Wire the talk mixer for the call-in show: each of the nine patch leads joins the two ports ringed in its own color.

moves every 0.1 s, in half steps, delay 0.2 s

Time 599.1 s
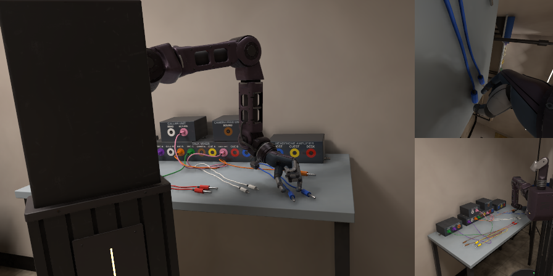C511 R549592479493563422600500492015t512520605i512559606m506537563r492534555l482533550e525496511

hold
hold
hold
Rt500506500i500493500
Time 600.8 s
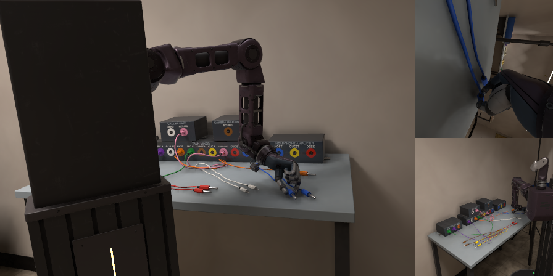C511 R549590479494563423600500492003t512528604i514550605m506537557r492534551l483533547e524494512

R498476500t501511496m500500498r500500498l500500498
hold
Rt499512496m500501498r500501498l500501499
Ri501488495
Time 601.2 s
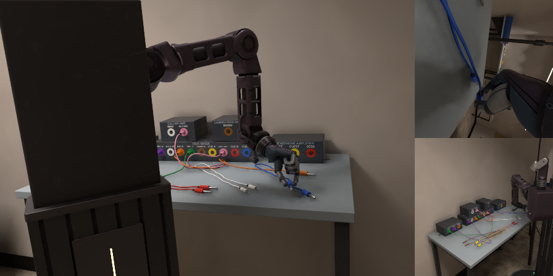C511 R549585479494563423600500492003t515528604i514550606m506537554r492534549l482533544e523489513

Ri502487495
R496498498t500513496r499501499l500501499
R493496493500506500500i502487495
R490496485500512500500t500514496i502486495
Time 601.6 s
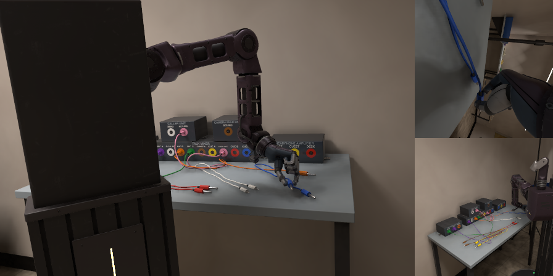C511 R549585479493563423600500492004t514528604i513550605m506538553r492535548l482534543e523489513

R483494472500522500500t501514495l500501500
R477490458500532500500t501515495i503485494
R472488449500538500500
R470488447500540500500t501515494i503484493
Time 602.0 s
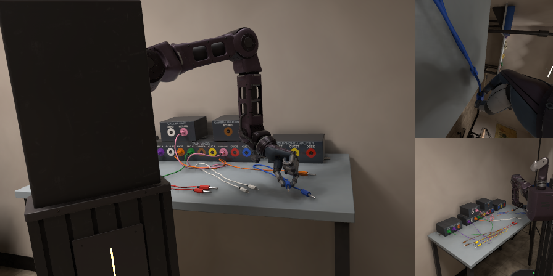C511 R545584473482563424597500477003t514528604i513550605m506538553r491536547l482535543e523488513

R468488447498540500500t501516494
R470486445498540500500t501518494i502483493
R470488445500540500500t502519493i502482492
R470488447500540500500i502481492
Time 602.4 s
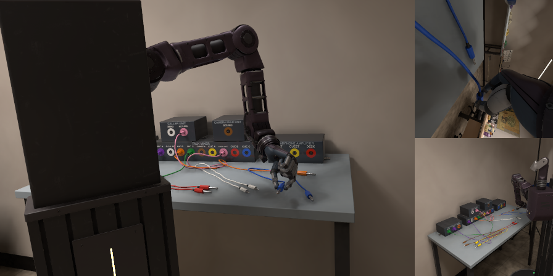C511 R539582463462563432587500451003t513528604i515550605m506538553r491536547l482535543e523487512

R468488451498542500500t503520492
R469488461498540500500i502480491
R474492487500540500500t503521491i504479491
R477494513500540500500t503522491i504479490
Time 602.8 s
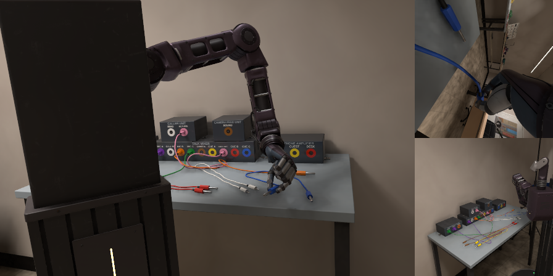C511 R532580453444563446570500428003t513528604i513550605m506538553r491536547l482535543e524488510

R480498537500540500500i504478490
R482498550500540500500
R480498557500540502500
R480498557500540502500
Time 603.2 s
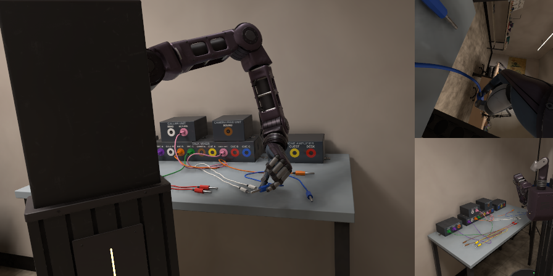C511 R528579460431563464547500412003t513528604i513550605m506538553r491536547l482535543e525487508

R482500554500540500500
R482500554500540500500
R480498557500540500500
R480498557500540500500
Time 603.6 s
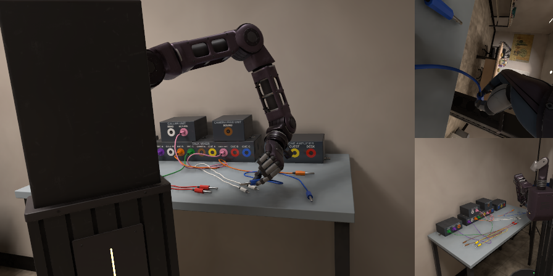C511 R525579472424563484520500402003t513528604i513550605m506538553r491536547l482535543e526488507

R480500555500540500500
R480500555500540500500
R480498555500540500500
R480498555500542500500
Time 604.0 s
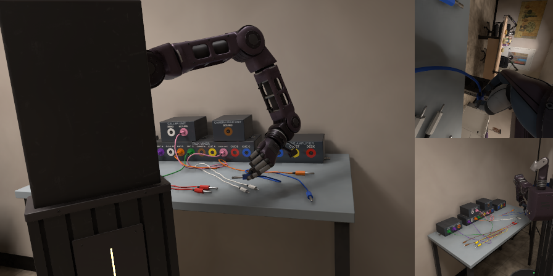C511 R521579484422563506492500400003t513528604i513550605m506538553r491536547l482535543e526489506

R480500555500540502500
R480500555500540500500
R478498555500540500500
R478498555502540500500
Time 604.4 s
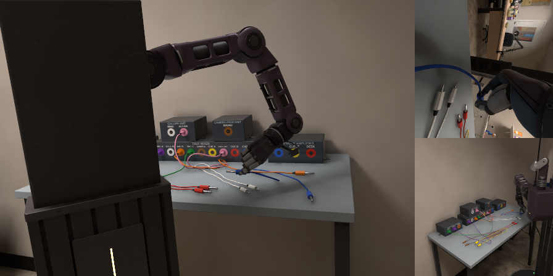C511 R517579496427563528464499407003t513528604i513550605m506538553r491536547l482535543e527490506

R480498557502540500500
R482500556500540500500
R488500556500540500500
R494500557500540500500
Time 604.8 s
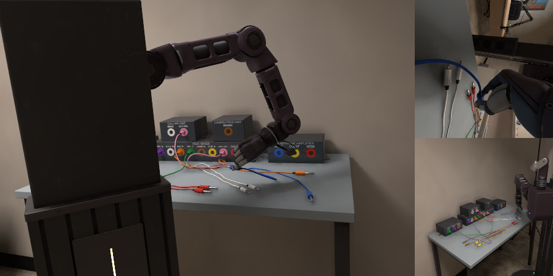C511 R514579508438563547439500421003t513528604i513550605m506538553r491536547l482535543e527489505

R502500556500540500500
R507500558500540500500
R509502557502540500500
R509502557502540500500
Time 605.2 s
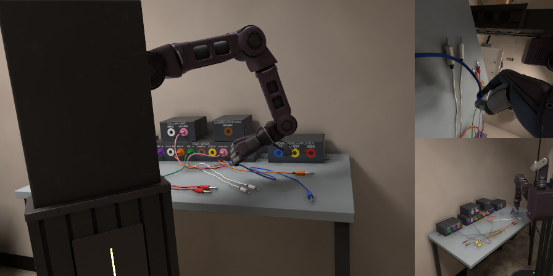C511 R515579521453563563419499441003t513528604i513550605m506538553r491536547l482535543e527489505

R509502557500540500500
R509500559500540500500
R509500559500542500500t501522491
R507500558502540500500
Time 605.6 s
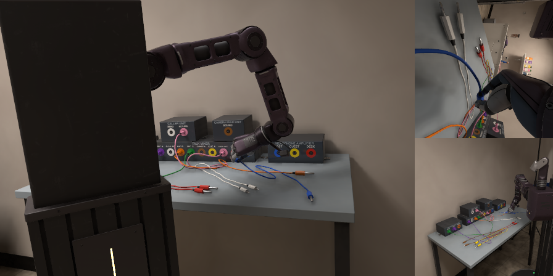C511 R518580533473562573406499466003t513528604i513550605m506538553r491536547l482535543e527489504

R507500558502540500500
R509500559500540498500
R507500560500540500500
R507502560500540500500
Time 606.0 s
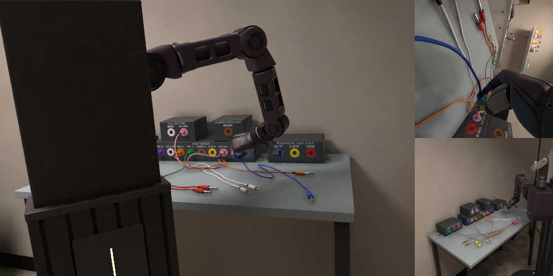C511 R521580546495562578400500494003t512528604i513550605m506538553r491536547l482535543e527488504

R507504562500540500500
R509504557500536498500
R505510548502528500500
R506518538502520500500
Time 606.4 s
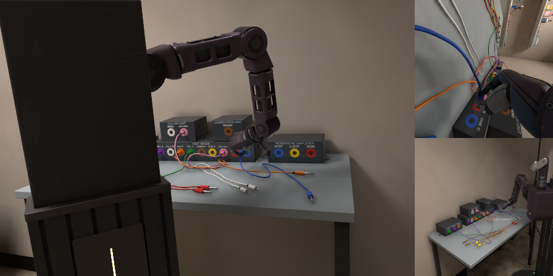C511 R523581558517562576402500522003t512528604i513550605m506538553r491536547l482535543e528489503

R505520526
R502516514
R498508504
hold
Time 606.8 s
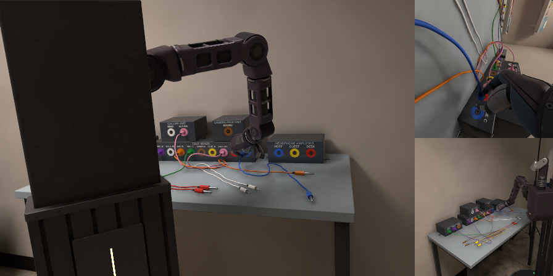C511 R525585564523562575405499530003t512528604i513550605m506538553r491536547l482535543e528494504

hold
hold
hold
R498500502498506500500
R498500504494510501500
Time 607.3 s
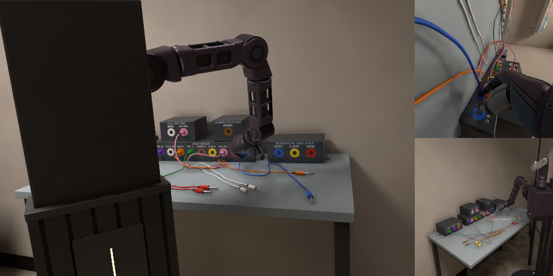C511 R525585564523562575405499530003t512528604i513550605m506538553r491536547l482535543e528494504

R501500508494512501500
R501500512496508500500
R501500512
R501500510500502500500
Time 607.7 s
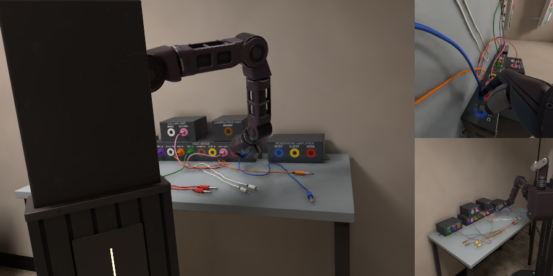C511 R526586565528564571407500537003t512528604i513550605m506538553r491536547l482535543e528494504

Rt503522491
hold
hold
hold
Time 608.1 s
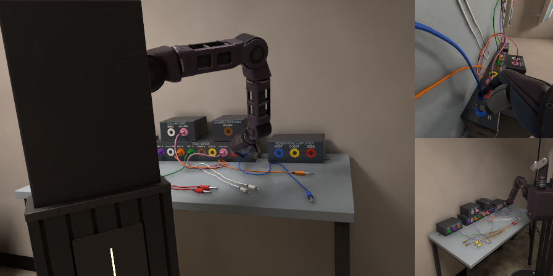C511 R526586567528565571407500537003t512528604i513550605m506538553r491536547l482535543e528494504

hold
R500500502
R501498506
R501498510
R504498514
R503500512
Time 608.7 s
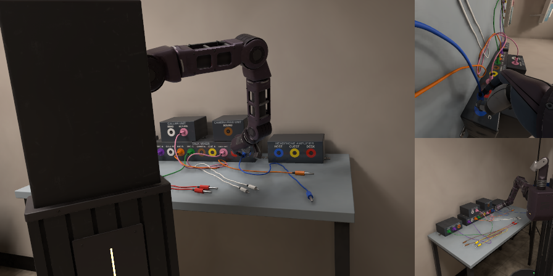C511 R526586568528564571407500537003t513528604i513550605m506538553r491536547l482535543e528494504

R503500512
hold
hold
hold
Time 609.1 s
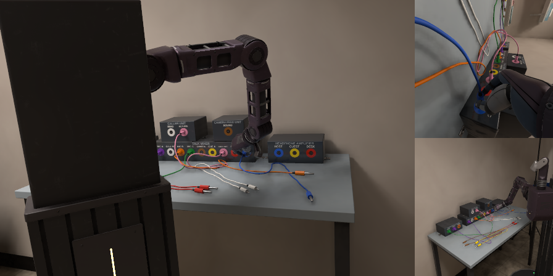C511 R527586569528565571407500537003t513528604i513550605m506538553r491536547l482535543e528495505

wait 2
Rt501512496i502489496
Rt499500500i500499500
Rt500498500i500502500
Rt500496500i500504500
Rt500496500
hold
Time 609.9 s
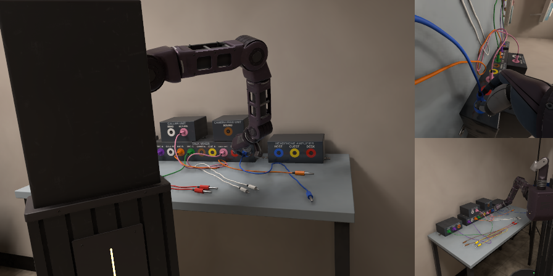C511 R527586570529564571407500537007t513526604i513552605m506538553r491536547l482535543e528495505

Ri499502500m500499503r500500502l500498502
Rm500498506r500499503l500499502
Rm500498506r500498506l501498504
R498498496m500500504l501500503
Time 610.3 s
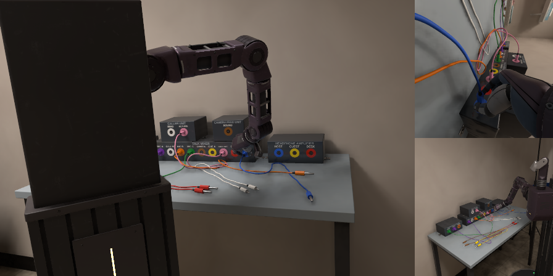C511 R527586570529564571407500537011t513523604i513555605m506537556r491535549l481534544e528495505

R495498494m499501503r500500503l500500502
R495500489m499501503r500500502l500500501
R492500485502498500500l500500501
R490498479502496498500r500500502l500500501
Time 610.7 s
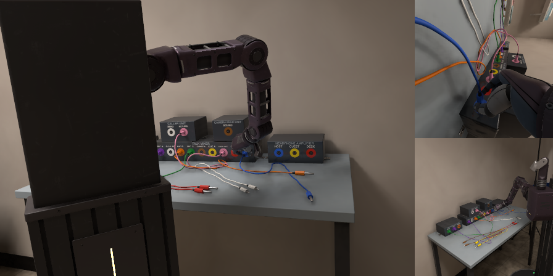C511 R527586569529564571407500537011t513523604i512556605m505537560r491534553l482534547e528495505

R490498481m500500501l500500501
R492498487502498500500
Rl501500501
hold
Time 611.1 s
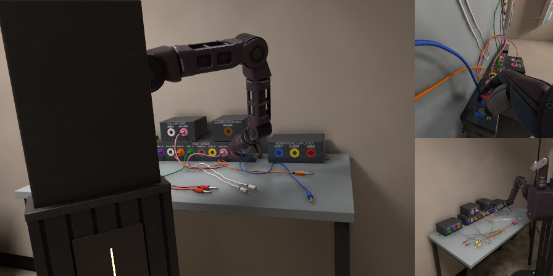C511 R526586565528563572407500536011t513523604i512556605m505537562r491534555l481533549e528494504

hold
Rt500505500i501495500l500499501
hold
Ri501495500
Rt500504500i500495500
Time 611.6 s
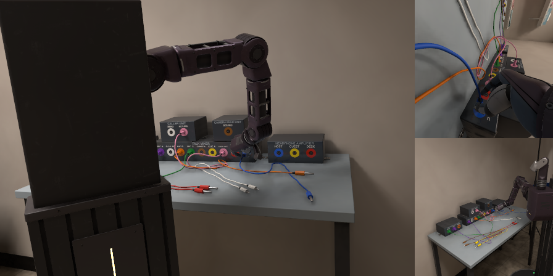C511 R525586565527563573406500535006t513526604i513553606m505537562r491534556l482533550e528494504

Rt500504500i500496500
Rt500501499i500498499
Rt500508498i501492497m500500499r500500499l501500499
Rm500500498r500500498l501501498
